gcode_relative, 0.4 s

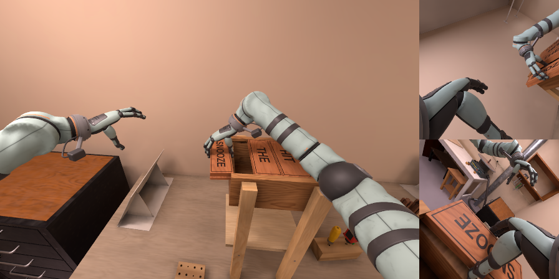R 557 -64 1273, 2 2 -100, 8 100 2, 66, tips 12 -5 105, 18 73 106, 3 74 105. L 541 203 1379, 51 -42 -75, -55 51 -66, 81, tips 13 15 100, 18 -94 101, 3 -94 103. Base. Head -3 30. Camera 85 -4 1606, 87 -5 -50, -6 -100 0

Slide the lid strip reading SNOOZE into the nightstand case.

T1 G91 G1 X0.9 Y-10.4 Z-0.2 A-0.1 B0.3 C-3.4 S51.1
T2 G91 G1 X0.1 Y0.4 Z-0.1
